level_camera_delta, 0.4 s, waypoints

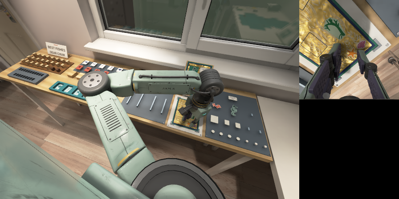R 189 518 298, -1 100 2, 41 2 -91, 31. Base. Camera 545, 0 77 64, 100 0 0

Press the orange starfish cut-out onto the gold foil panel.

R494506513507500503500 B500500500
